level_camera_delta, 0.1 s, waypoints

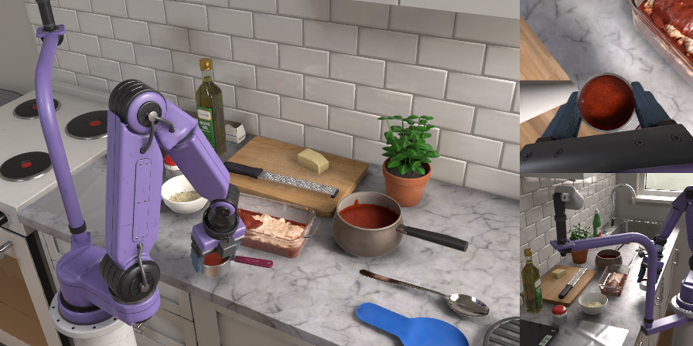R -136 807 930, -20 92 34, 85 -1 52, 69. Camera 869, -3 54 84, 100 5 0

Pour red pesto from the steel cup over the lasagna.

R539457532500516501490
